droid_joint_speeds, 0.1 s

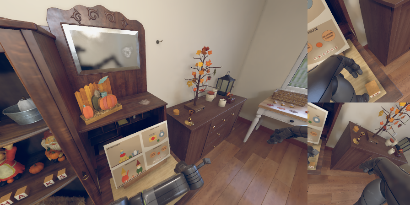R joints 52 110 -27 126 105 -68 19, 313 -399 465, 0 0 -100, 99 14 0, 96, tips 15 -12 123, 21 106 124, 4 106 125, -13 107 122, -28 104 102. L joints 36 -12 -64 75 -5 -85 100, 443 -167 99, 6 -35 -94, -88 -46 12, 44, tips 15 -17 124, 23 -76 125, 6 -77 125, -10 -40 66, -22 -39 60. Torso joints 356. Base. Camera 85 2 746, 89 6 -45, 7 -100 0

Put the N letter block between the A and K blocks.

[0.00, 0.00, 0.01, -0.01, 0.00, -0.01, 0.00, 0.00, 0.000, 0.000, 0.000, 0.000, 0.000, 0.000, 0.000, 0.000, 0.000, 0.000, 0.000, 0.000, 0.000, 0.000, 0.000, 0.02, 0.00, -0.02, -0.03, 0.03, 0.03, 0.03, 0.54, 0.000, 0.000, 0.000, 0.000, 0.000, 0.000, 0.000, 0.000, 0.000, 0.000, 0.000, 0.000, 0.000, 0.000, 0.000, -0.002, 0.000, 0.000, 0.00]
